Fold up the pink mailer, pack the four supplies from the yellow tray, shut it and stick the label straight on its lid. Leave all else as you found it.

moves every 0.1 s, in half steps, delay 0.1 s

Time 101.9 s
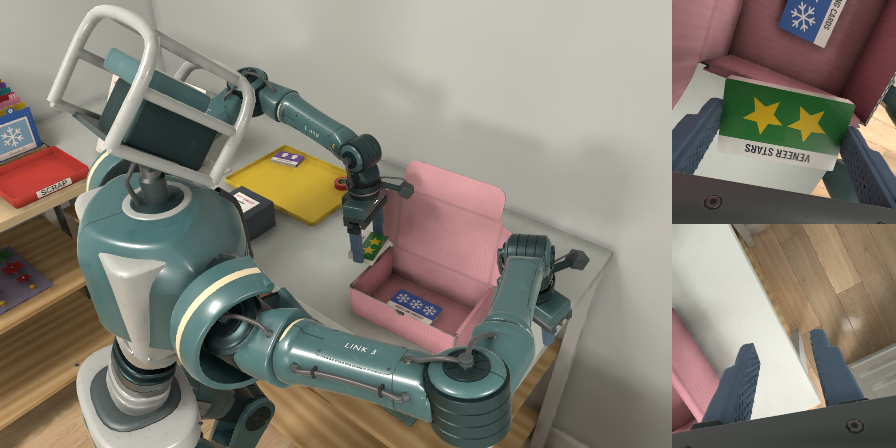C537 R585689424529594520556500417040e535631347 L518693486508599494453498411089e456628536

L592508441501520496500
L584506444501518496500
L552504467
L519502491500504497500
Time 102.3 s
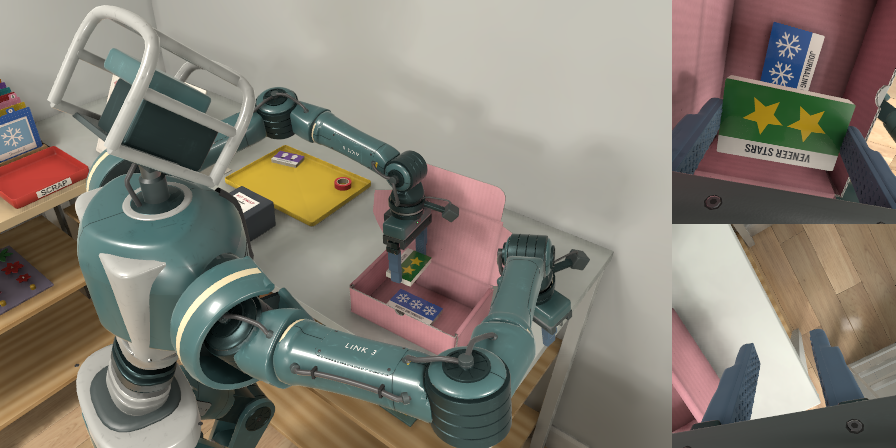C537 R585689424529594520556500417040e535631347 L538695471507600494441499419089e473632515

hold
hold
hold
hold
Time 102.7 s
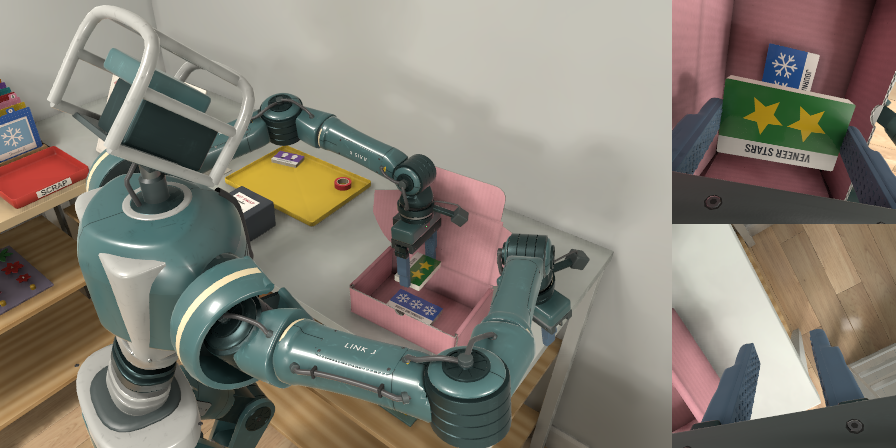C537 R585689424528594520556500417040e535631347 L539695471509599493440500420089e472633516

L500528503
L500560500
L500572500
L500570500
